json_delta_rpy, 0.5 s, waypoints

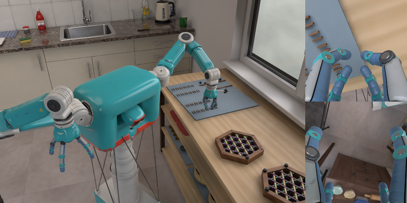R 303 -445 345, 0 0 -100, 83 56 0, 126, tips 0 -73 123, 72 0 123, 0 72 123, -72 0 123. L 265 489 78, 2 -1 -100, 100 -6 2, 25, tips 0 19 123, 20 0 124, 0 -19 124, -19 0 123. Base. Camera 1016 -771 974, -60 61 -51, 73 69 -3

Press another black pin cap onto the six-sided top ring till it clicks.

{"right": {"position": {"x": 0.1, "y": -0.1, "z": -0.2}, "rotation": {"roll": 0.0, "pitch": -0.1, "yaw": 0.0}, "thumb": {"thumb_x": 0.0, "thumb_y": 0.1, "thumb_z": 0.0}, "middle": {"middle_x": 0.0, "middle_y": -0.1, "middle_z": 0.0}}, "left": {"position": {"x": -116.2, "y": 143.6, "z": -3.1}, "rotation": {"roll": 0.1, "pitch": 0.1, "yaw": 23.4}, "thumb": {"thumb_x": 0.0, "thumb_y": 0.1, "thumb_z": 0.7}, "index": {"index_x": -0.3, "index_y": 0.0, "index_z": -0.1}, "middle": {"middle_x": 0.0, "middle_y": 0.1, "middle_z": 0.1}, "ring": {"ring_x": -0.5, "ring_y": 0.0, "ring_z": -0.1}}}
